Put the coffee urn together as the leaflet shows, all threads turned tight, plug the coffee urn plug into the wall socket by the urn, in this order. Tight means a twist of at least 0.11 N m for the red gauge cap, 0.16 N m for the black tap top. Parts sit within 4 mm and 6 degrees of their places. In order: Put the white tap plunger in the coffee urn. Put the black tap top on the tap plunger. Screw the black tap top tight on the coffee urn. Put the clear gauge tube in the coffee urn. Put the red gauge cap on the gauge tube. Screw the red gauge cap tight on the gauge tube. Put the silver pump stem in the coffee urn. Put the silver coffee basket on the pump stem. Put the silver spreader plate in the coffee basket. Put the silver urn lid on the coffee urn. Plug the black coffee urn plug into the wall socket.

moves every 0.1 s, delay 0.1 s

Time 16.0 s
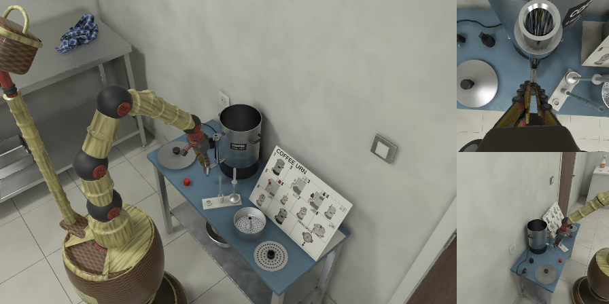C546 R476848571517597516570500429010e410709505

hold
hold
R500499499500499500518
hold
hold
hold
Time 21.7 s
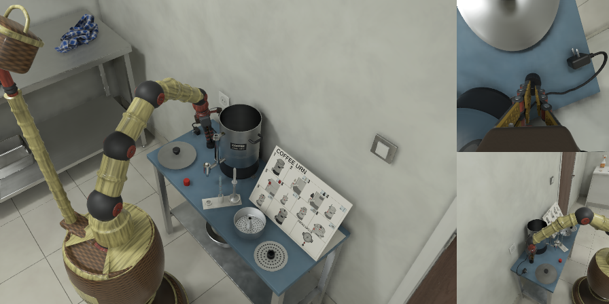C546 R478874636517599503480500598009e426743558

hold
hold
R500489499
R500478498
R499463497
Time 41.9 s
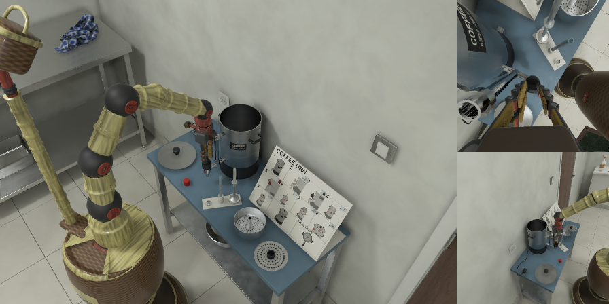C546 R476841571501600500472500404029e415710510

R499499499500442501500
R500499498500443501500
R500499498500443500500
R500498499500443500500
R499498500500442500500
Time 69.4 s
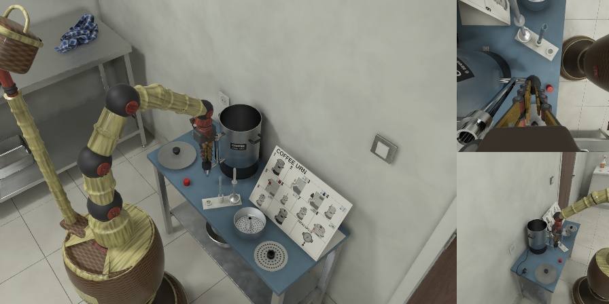C546 R476841572500600500425500434009e415711510

hold
hold
R500497497500509500500
R500497497500517500500
R499497497500516500500
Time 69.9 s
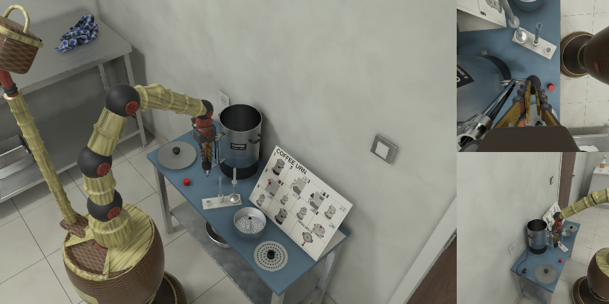C546 R476841572500600500418500442009e415711510

R499497497500510500500
hold
hold
hold
R499497497500509500500
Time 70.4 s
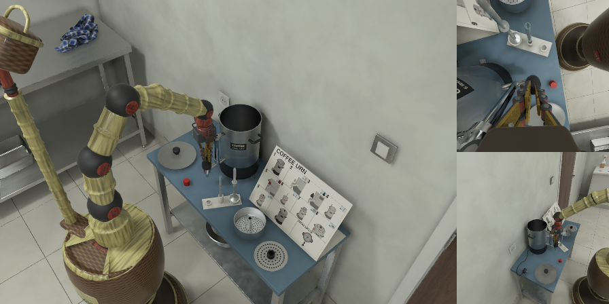C546 R476841572500600500412500453009e415711510

R499497497500517500500
R499497497500516500500
R499497497500510500500
R499497497500505500500
hold
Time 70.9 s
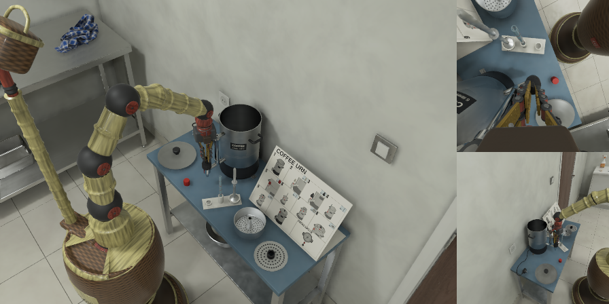C546 R476841572500600500404500472009e415711510

hold
R499497497500509500500
R499497497500516500500
R499497497500515500500
R499497496500510500500
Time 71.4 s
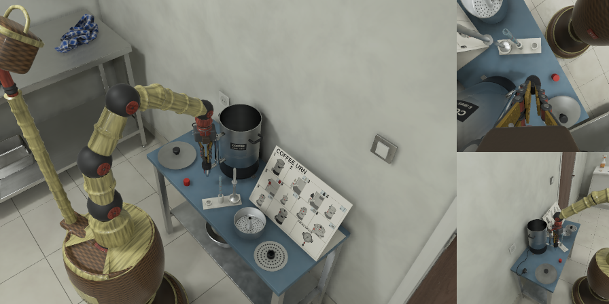C546 R476841572500600500401500487009e415711510

R499497496500505500500
hold
hold
R499497497500509500500
R499497497500517500500
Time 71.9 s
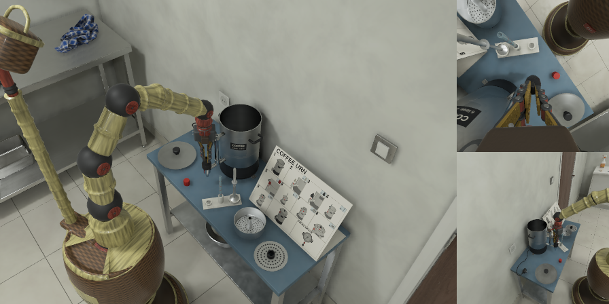C546 R477841572500600500400500494009e415711510

R499497497500516500500
R498497497500510500500
R498497496500505500500
hold
hold
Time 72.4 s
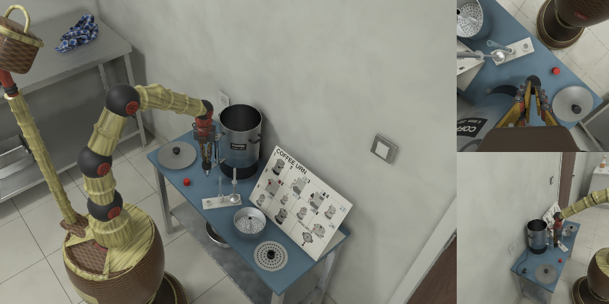C546 R477841572500600500401500514009e415711510

R498497496500509500500
R498497497500517500500
R498497497500516500500
R498497497500511500500
hold
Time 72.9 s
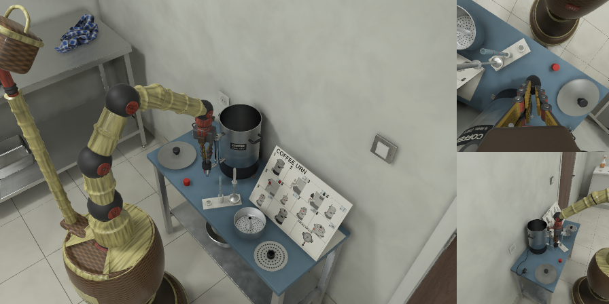C546 R477841572501600500405500531009e415711510

R498497497500503500500
hold
hold
R498497497500509500500
R498497497500517500500
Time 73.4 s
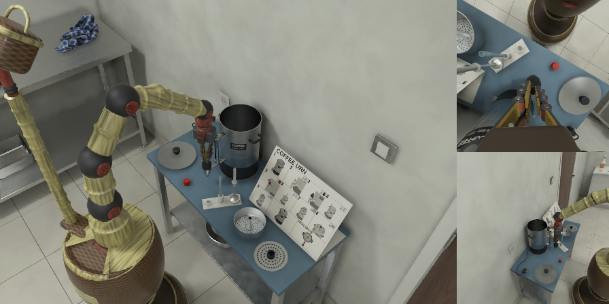C546 R477841572501600500406500535009e415711510

R498497497500517500500
R498497497500513501500
hold
R498497497499505500500
R498497497499504500500
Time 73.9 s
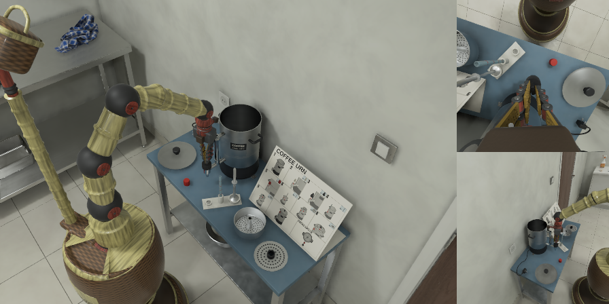C546 R477841572500600501414500550011e415711510

hold
R498497497499504501518
hold
hold
hold
R499498499500502500500
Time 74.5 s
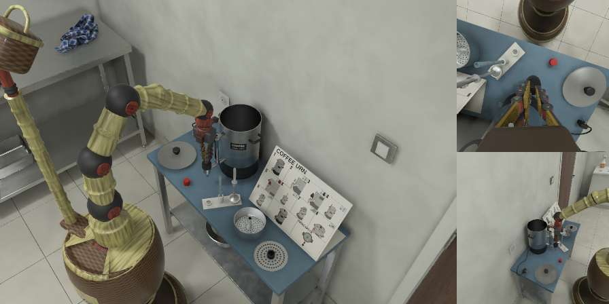C546 R476841571500600500415500552014e415711510

hold
hold
hold
hold
hold
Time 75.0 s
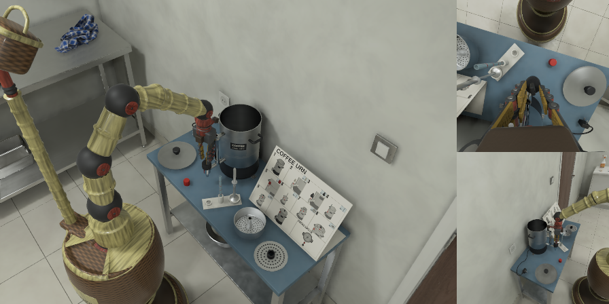C546 R476841571500600500415500553029e415711510

R500488499
R500478498500497500507
R504473492500483500500
R508476484500467500500
R511482480500456500500
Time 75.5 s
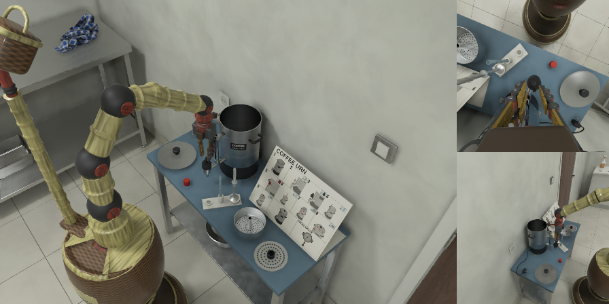C546 R477833569500600500408500539029e413709507

R512487480499451500500
R510492481499449500500
R510493482499449500500
R509494483499449500500
R509494483499449500500
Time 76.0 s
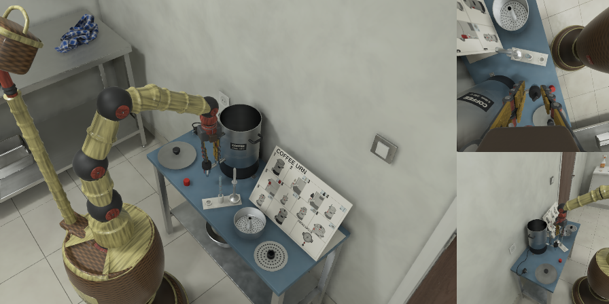C546 R483828560501600500412501453036e411707502

R509495483499449500500
R510496482499450500500
R510497481499450500500
R510498481500449501500
R510501480500450500500
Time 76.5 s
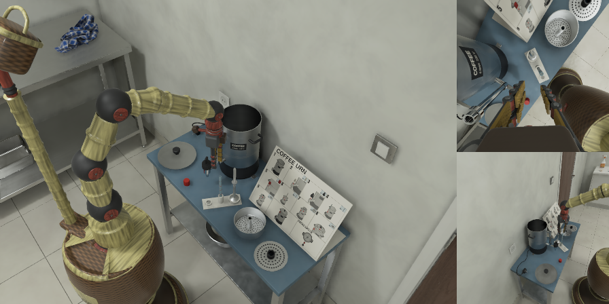C546 R488826551500600500484500401036e412707499

R511505480499454500500
R508509484499463500500
R505511491500473500500
R502507496500485499500
hold
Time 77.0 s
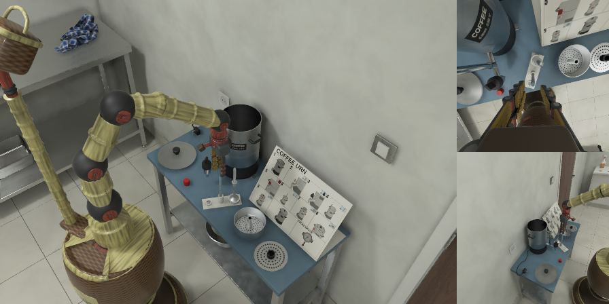C546 R493831543499600500549501413036e414708498

hold
hold
hold
R499499499
R499504499
R499513500
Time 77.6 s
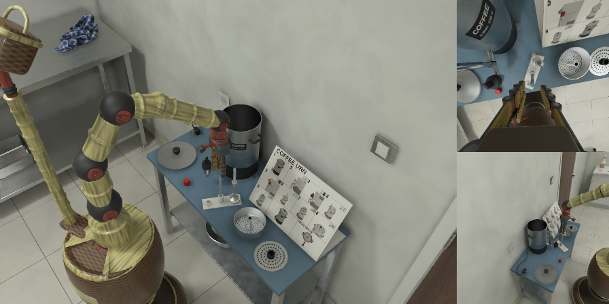C546 R493831543500600500550500413036e414708498

R499519500500500500491
R499520500
R499514500500500500500
R499506499
R499500499
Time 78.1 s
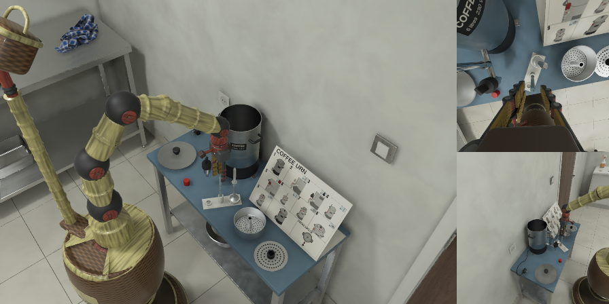C546 R493840543500600500550500413036e418710500

hold
R499498499500500500473
R499498500
hold
hold
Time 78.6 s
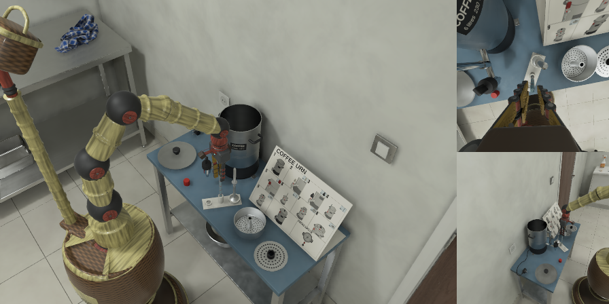C546 R493840543500600500550500413017e419710500

hold
hold
hold
hold
hold
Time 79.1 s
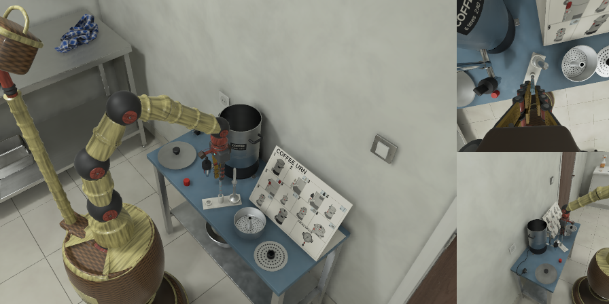C546 R493840543500600500550500413009e419710500

hold
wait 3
R498499500
hold
hold
hold
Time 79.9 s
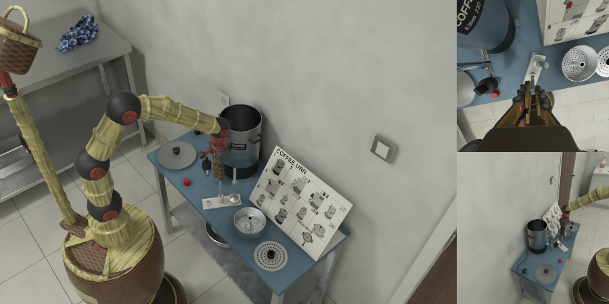C546 R493840543500600500550500413008e418710500

R499488499
R499477499
R500465499
R499459500
R499450503
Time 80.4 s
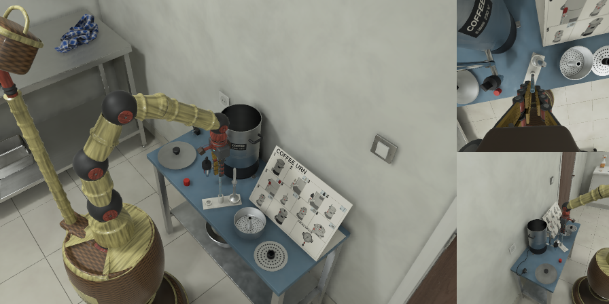C546 R493832543500600500550500413008e415708498

R498445506500499500500
R498442510500497500500
R497442514500496501500
R497444519500496501500
R497446523500496501500
